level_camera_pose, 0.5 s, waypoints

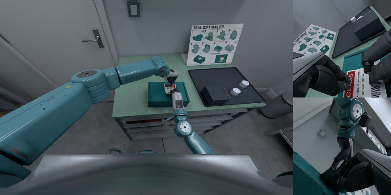R 154 476 349, 2 56 83, 1 -83 56, 0, tips 16 42 124, 21 54 125, 5 53 125. L 153 477 427, 4 100 7, -82 8 -57, 0, tips 13 -43 123, 23 -49 125, 3 -51 126. Base. Head 0 56. Camera 582, 0 83 56, 100 0 0
R539619337502556583501417556000t500500500i500500500m500500500 L538619357504600507418508443000t500500500i500500500m500500500 B500500500 E500500

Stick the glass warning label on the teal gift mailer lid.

R538619337502556583501417556000t501508497i500493497m500496498 L538625356504600508418508443000t503483493i499509496m501506497 E501499
